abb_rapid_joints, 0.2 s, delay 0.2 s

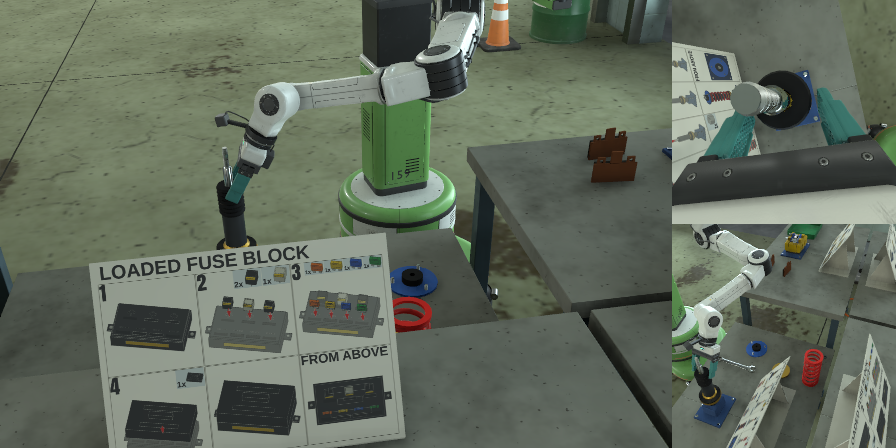R joints 26 90 102 100 106 51 -28, 511 -621 295, -12 -47 -87, -97 25 -1, 72. Torso joints 374. Base. Camera 1956 -813 1079, -82 24 -53, 30 95 -4
MoveAbsJ [25.8,90.1,102.5,100.4,105.9,51.4,-27.9], vmax, fine, tool0;
g_MoveTo 71.7;
Set_torso [374.4];
Set_base [0.0,0.0,0.0];

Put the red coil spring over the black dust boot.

MoveAbsJ [15.0,94.2,100.0,113.6,107.6,54.7,-36.4], vmax, fine, tool0;
Set_base [-0.1,0.2,0.0];
